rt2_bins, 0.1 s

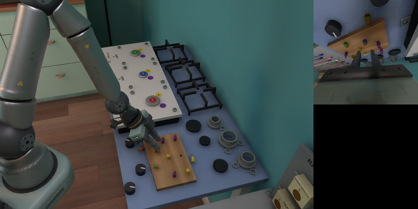R 348 -285 72, 21 -54 -82, 93 36 0, 29. Base. Camera -192 -582 854, 63 35 -69, 48 -88 0

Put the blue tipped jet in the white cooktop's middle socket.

0 128 128 126 128 128 128 188 128 128 128
